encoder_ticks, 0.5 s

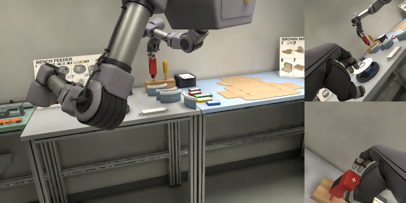R joints 39 15 65 -6 -72 30, 661 -460 229, 0 0 -100, 82 -58 0, 55, tips 15 12 125, 24 81 126, 5 82 125, -11 40 66, -27 38 60. L joints -6 34 109 96 -60 -66, 430 221 176, 24 -50 -83, -36 75 -56, 40, tips 14 -20 124, 23 -74 125, 5 -74 125, -11 -40 66, -27 -38 59. Torso joints 623. Base. Camera -403 731 503, 63 -70 -34, -75 -66 -6
2494,2218,2783,1981,1233,2384,55,15,12,125,24,81,126,5,82,125,-11,40,66,-27,38,60,1974,2437,3289,3139,1368,1293,40,14,-20,124,23,-74,125,5,-74,125,-11,-40,66,-27,-38,59,623,0,0,2048

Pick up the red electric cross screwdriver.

2482,2213,2743,1973,1285,2396,44,15,19,124,23,74,126,5,75,125,-11,40,67,-27,38,60,1974,2437,3288,3139,1368,1293,40,15,-20,124,23,-75,125,5,-74,125,-11,-40,66,-27,-38,59,623,0,0,2048
